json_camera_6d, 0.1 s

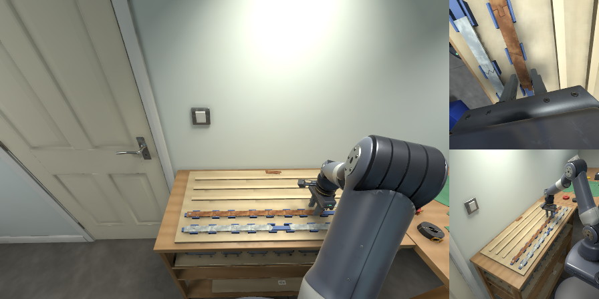R 385 256 708, 1 80 60, -2 -60 80, 30. Base. Camera 674, 0 -81 -59
{"arm": {"position": [0.385, 0.256, 0.708], "rotation": [-1.000, 0.019, -0.011, -0.020, -0.597, 0.802], "gripper": 0.030}, "base": [0.000, 0.000, 0.000]}

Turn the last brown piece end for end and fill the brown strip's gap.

{"arm": {"position": [0.375, 0.236, 0.719], "rotation": [-1.000, 0.016, -0.008, -0.016, -0.596, 0.803], "gripper": 0.002}, "base": [0.000, 0.000, 0.000]}
